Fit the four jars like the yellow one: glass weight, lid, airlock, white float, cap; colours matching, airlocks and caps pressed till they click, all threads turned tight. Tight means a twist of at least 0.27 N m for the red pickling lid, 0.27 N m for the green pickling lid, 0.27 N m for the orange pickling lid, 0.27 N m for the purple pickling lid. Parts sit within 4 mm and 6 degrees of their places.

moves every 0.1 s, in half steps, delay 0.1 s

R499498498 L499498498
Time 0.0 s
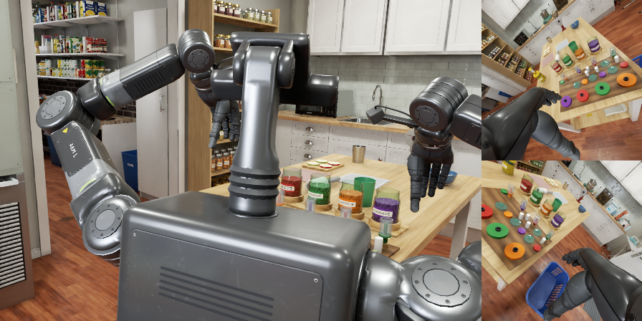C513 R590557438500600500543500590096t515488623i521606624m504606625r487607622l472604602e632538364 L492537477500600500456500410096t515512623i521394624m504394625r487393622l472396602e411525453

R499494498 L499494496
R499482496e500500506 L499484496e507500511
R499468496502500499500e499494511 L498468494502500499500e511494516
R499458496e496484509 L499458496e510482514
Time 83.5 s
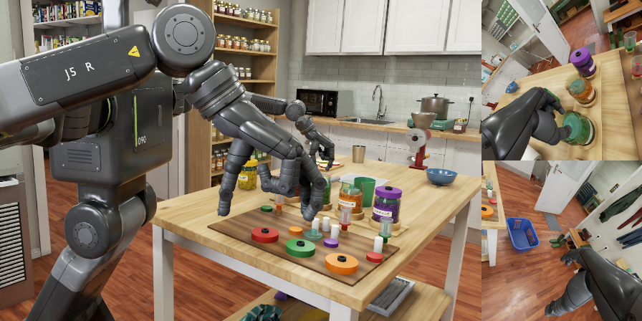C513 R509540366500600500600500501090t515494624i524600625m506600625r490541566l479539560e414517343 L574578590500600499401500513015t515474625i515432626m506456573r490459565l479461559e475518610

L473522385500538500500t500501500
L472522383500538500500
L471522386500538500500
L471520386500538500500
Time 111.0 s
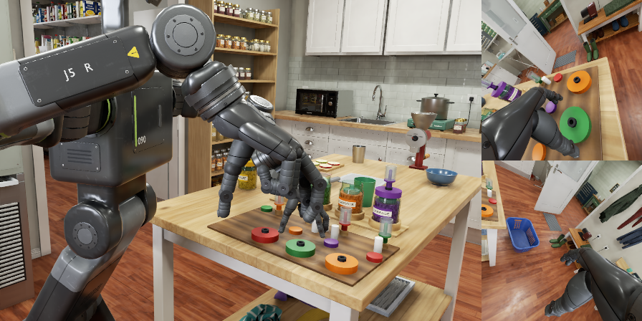C513 R509540366500600500600500501090t515494624i524600625m506600625r490541566l479539560e414517343 L544604500500600500401500515096t515509624i524397625m507398625r490460566l479461560e513532579

L501542502
L498532501
L500522500
hold
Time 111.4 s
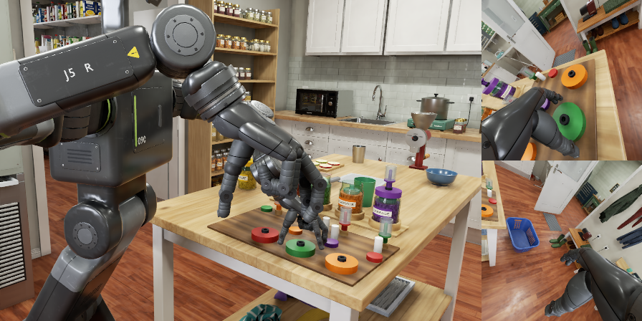C513 R509540366500600500600500501090t515494624i524600625m506600625r490541566l479539560e414517343 L544611500500600500401500515096t515509624i524397625m507398625r490460566l479461560e513535578

L501502502
hold
hold
Lt500494500i500503500m500506500
L499498502
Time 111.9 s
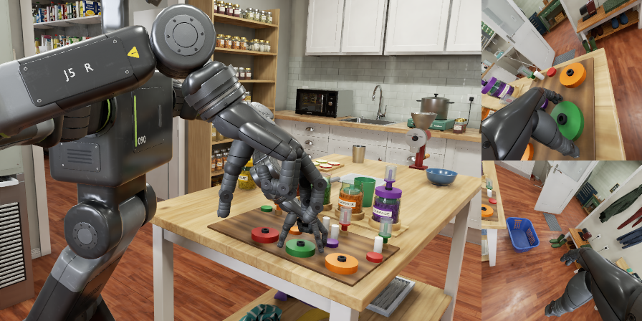C513 R509540366500600500600500501090t515494624i524600625m506600625r490541566l479539560e414517343 L544612499500600500401500515095t515508624i524398625m507398625r490460566l479461560e513536578

Lt500495500i500503500m500506500
Lt500495500i500504500m500506501
Lt500494500i500504500m500506500
Li500504500m500505500
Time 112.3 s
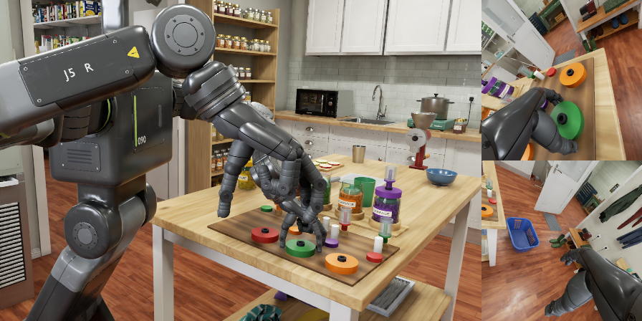C513 R509540366500600500600500501090t515494624i524600625m506600625r490541566l479539560e414517343 L544612500500600500401500515079t515500624i524404626m506407625r490460566l479461560e513536578

Lt500499500i500503500m500500499
Li500504500m500499500
Lt499500500
Li500500499
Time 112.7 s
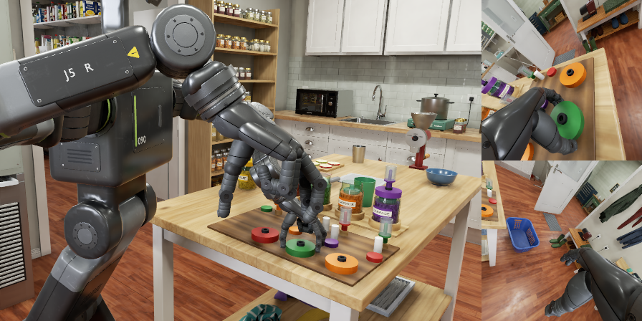C513 R509540366500600500600500501090t515494624i524600625m506600625r490541566l479539560e414517343 L544612500500600500401500515078t515500624i524408626m506406625r490460566l479461560e513536578

Lt500486501i500503501m500507500r500500499l500500499
Lt502474499i499510501m500513499r500500497l500500497
Lt502465497i499516501m500517498
Li499517500r500500497
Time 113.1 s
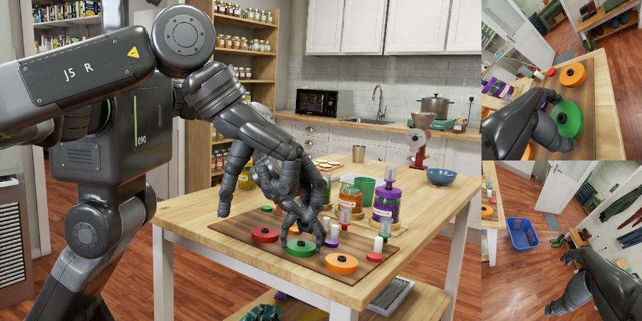C513 R509540366500600500600500501090t515494624i524600625m506600625r490541566l479539560e414517343 L544612500500600500401500515074t515496625i524407626m506407625r490460564l479460558e513536578

Li499518500m500518498r500500497l501500498
Ll501499498
Lr500500497l501499498
Lt503467496r500500497l500500498
hold
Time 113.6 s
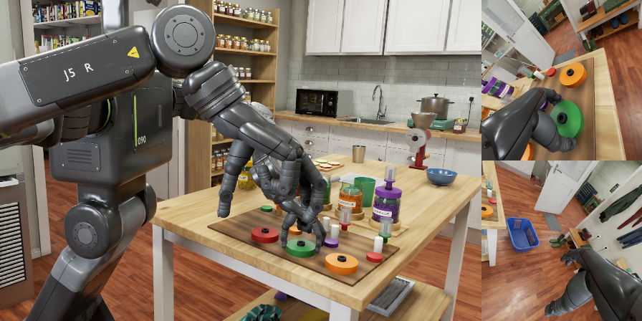C513 R509540366500600500600500501090t515494624i524600625m506600625r490541566l479539560e414517343 L544612500500600500401500515073t515496625i524408626m507408625r490460560l479460555e513536578

L503488512500496500500r500499497l500500498e500488506
L507466527500486500500e495478518
L517450555500472500500e484470533
L525448586500454500500i498517500r499499499l500499498e473472545
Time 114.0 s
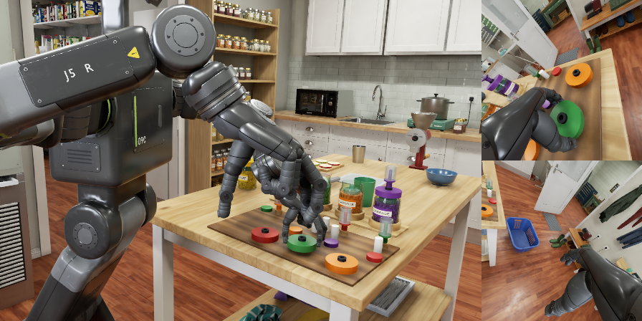C513 R509540366500600500600500501090t515494624i524600625m506600625r490541566l479539560e414517343 L546607505500600500400500505073t516496625i524408626m507408625r491459557l479460553e512532581

L534450609500442500500e466470551
L535452615500440500500e465470547
L536452617500438500500r500499499l500499499e466470542
L535452613500438500500
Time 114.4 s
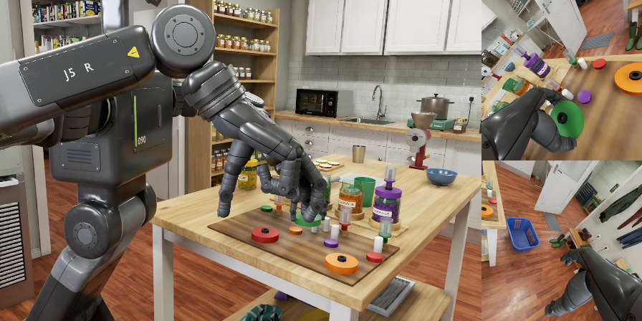C513 R509540366500600500600500501090t515494624i524600625m506600625r490541566l479539560e414517343 L552598525500600500405500469073t516496625i524408626m506408625r490458557l478459551e506528589

L535452613500440500500
L537452614502440499500
L538452616502438501500
L537452614501438502500
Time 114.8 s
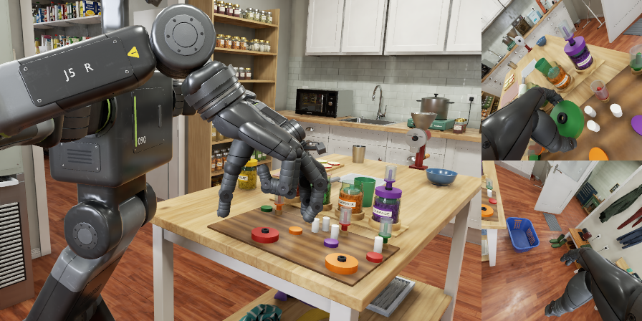C513 R509540366500600500600500501090t515494624i524600625m506600625r490541566l479539560e414517343 L561587551500600500431500427073t516496625i524408626m506408625r490458556l478458551e499523596

L537452612500440500500e492478508
L535452615502440499500
L535452613502440499500
L535452613500438500500
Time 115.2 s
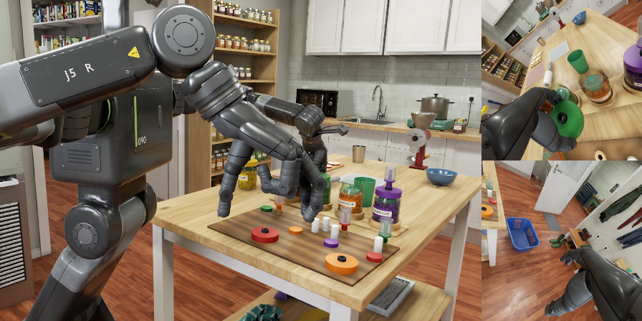C513 R509540366500600500600500501090t515494624i524600625m506600625r490541566l479539560e414517343 L568579572499600500463499407073t516496625i524408626m506408625r490458556l478458551e498520598

L534464603500442500500
L528488590502450499500
L520512565502464499500
L509532535502482499500
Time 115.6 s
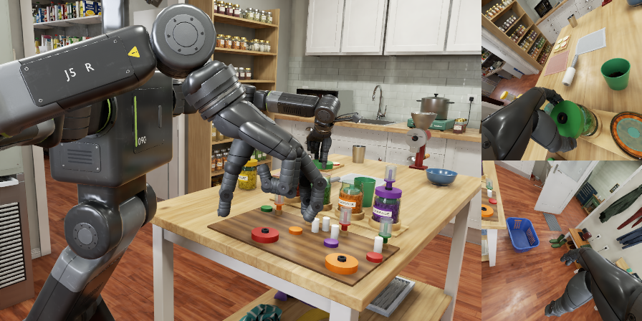C513 R509540366500600500600500501090t515494624i524600625m506600625r490541566l479539560e414517343 L575575593500600499504499400073t516496625i524408626m506408625r490458556l478458551e501520595

L503530512
L499516502
hold
hold
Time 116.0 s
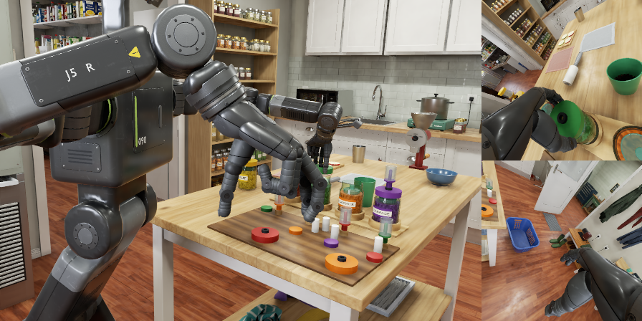C513 R509540366500600500600500501090t515494624i524600625m506600625r490541566l479539560e414517343 L575579595500600500506500400073t516496625i524408626m506408625r490458556l478458551e502521594

hold
hold
L499498498
L497498497
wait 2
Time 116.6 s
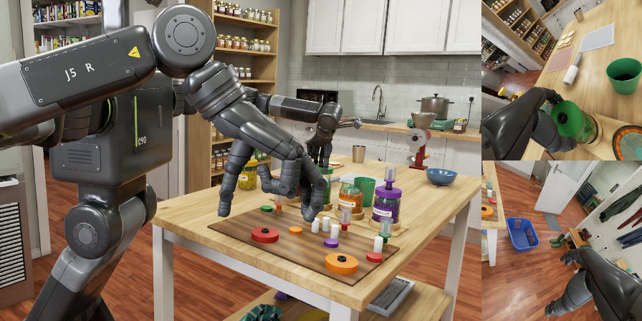C513 R509540366500600500600500501090t515494624i524600625m506600625r490541566l479539560e414517343 L575579595500600500506500400073t516496625i524408626m506408625r490458556l478458551e502521594

hold
Lt501467496r500499500e502486499
Le502476499
Re500500500 L500496500e505470496
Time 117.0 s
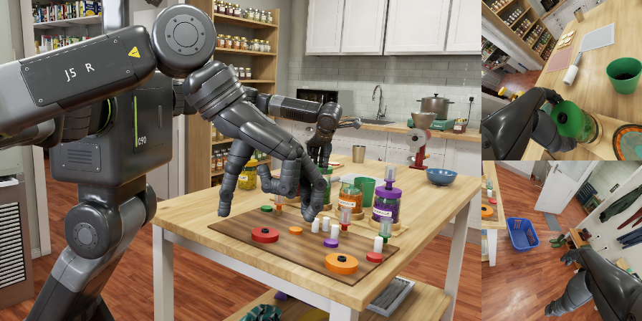C513 R509540366500600500600500501090t515494624i524600625m506600625r490541566l479539560e414517343 L575579594500600500506500400073t516496625i524408626m506408625r490457556l478458551e502520594

Re499500498 Le505470495
Le506468492
Le508468492
Le506470492
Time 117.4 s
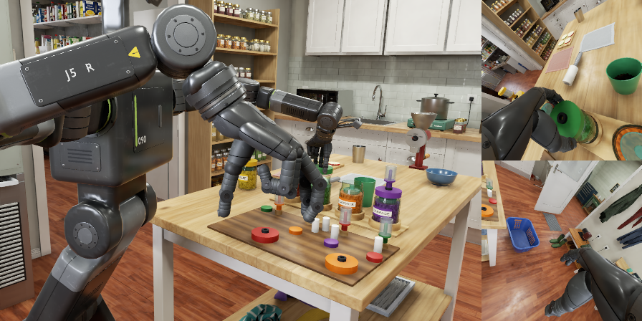C513 R509540366500600500600500501090t515494624i524600625m506600625r490541566l479539560e414518343 L575579594500600500506500400073t515496625i524408626m506408625r490457556l478458550e503512593

Le508466490
Le506468490
Le507466488
Le508466485
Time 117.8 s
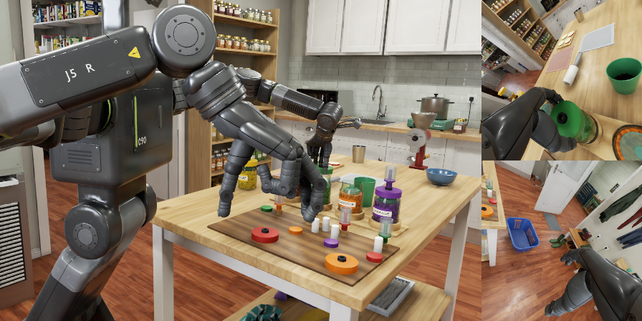C513 R509540366500600500600500501090t515494624i524600625m506600625r490541566l479539560e414517343 L575579594500600500506500400073t515496625i524408626m506408625r490457556l478458550e505506591

Le511462480
hold
Le504482491
hold
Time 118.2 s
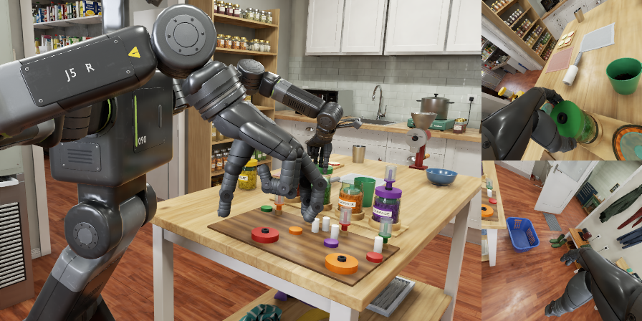C513 R509540366500600500600500501090t515494624i524600625m506600625r490541566l479539560e414517343 L575579594500600500506500400073t515496625i524408626m506408625r490457556l478458550e506500588

hold
hold
L498504501
L496510499e499512504
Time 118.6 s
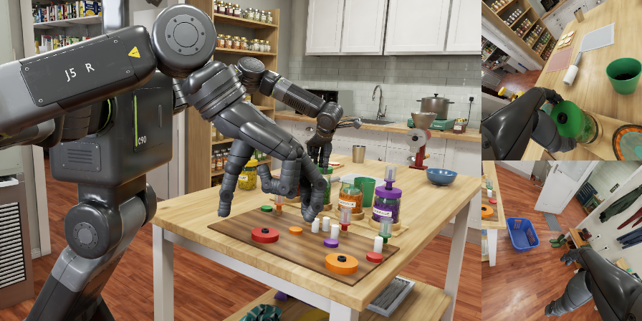C513 R509540366500600500600500501090t515494624i524600625m506600625r490541566l479539560e414517343 L575579594500600500506500400073t515496625i524408626m506408625r490457556l478458550e506500588

L496516499e498518507
L496518499e500520506
L498516501e501518504
L498516501e499518504
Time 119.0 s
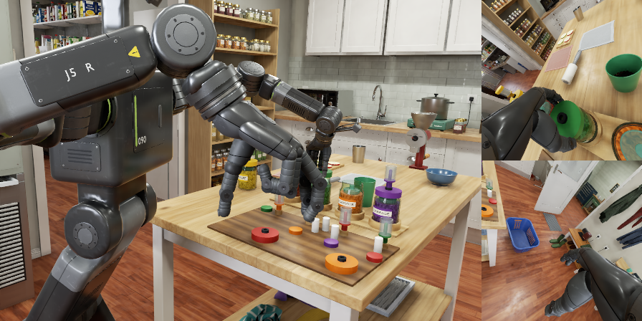C513 R509540366500600500600500501090t515494624i524600625m506600625r490541566l479539560e414517343 L575583594500600500506500400073t515496625i524408626m506408625r490457556l478458550e506503589

L498512501
L500506500
hold
hold
